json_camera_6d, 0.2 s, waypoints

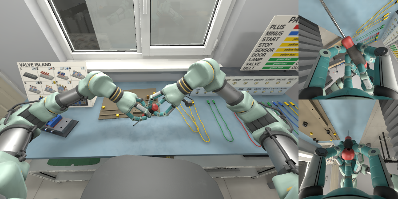R 24 38 509, -63 53 57, -41 39 -82, 23, tips 0 -20 146, 17 10 146, -16 9 145. L -13 70 526, 70 54 47, 8 -71 70, 25, tips 0 32 147, 12 -7 146, -13 -9 145. Base. Head 5 46. Camera 1391, 0 -69 -72
{"right": {"position": [0.024, 0.038, 0.509], "rotation": [0.653, 0.757, 0.025, -0.415, 0.385, -0.825], "gripper": 0.023, "thumb": [0.000, -0.020, 0.146], "index": [0.017, 0.010, 0.146], "middle": [-0.016, 0.009, 0.145]}, "left": {"position": [-0.013, 0.070, 0.526], "rotation": [-0.705, 0.453, 0.546, 0.082, -0.713, 0.696], "gripper": 0.025, "thumb": [0.000, 0.032, 0.147], "index": [0.012, -0.007, 0.146], "middle": [-0.013, -0.009, 0.145]}, "base": [0.000, 0.000, 0.000], "head": [0.082, 0.798]}

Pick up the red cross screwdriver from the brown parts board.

{"right": {"position": [0.023, 0.039, 0.509], "rotation": [0.654, 0.756, 0.023, -0.415, 0.384, -0.825], "gripper": 0.008, "thumb": [0.000, -0.004, 0.138], "index": [-0.001, -0.003, 0.134], "middle": [0.000, -0.001, 0.135]}, "left": {"position": [-0.012, 0.069, 0.526], "rotation": [-0.706, 0.451, 0.546, 0.082, -0.714, 0.696], "gripper": 0.025, "thumb": [0.000, 0.033, 0.147], "index": [0.013, -0.007, 0.146], "middle": [-0.014, -0.009, 0.145]}, "base": [0.000, 0.000, 0.000], "head": [0.081, 0.798]}
